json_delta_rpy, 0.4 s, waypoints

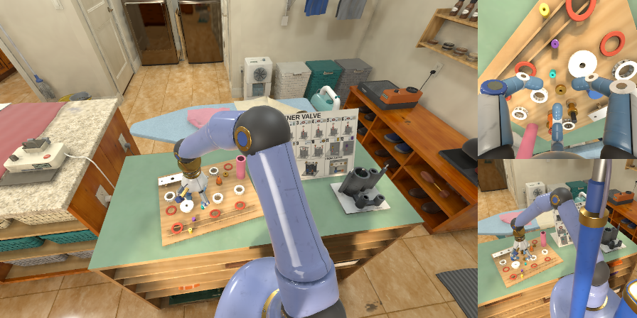R 481 234 72, -1 -1 -100, 87 50 -1, 48, tips 0 -32 133, 28 16 133, -28 16 133. Base. Camera 20 141 749, 69 -9 -72, -13 -99 0

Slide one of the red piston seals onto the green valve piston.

{"arm": {"position": {"x": 2.0, "y": 103.1, "z": -27.7}, "rotation": {"roll": 0.4, "pitch": -0.6, "yaw": -2.3}, "thumb": {"thumb_x": 0.0, "thumb_y": 0.1, "thumb_z": 0.0}, "index": {"index_x": 0.0, "index_y": -0.3, "index_z": 0.4}, "middle": {"middle_x": 0.0, "middle_y": -0.4, "middle_z": 0.1}}}
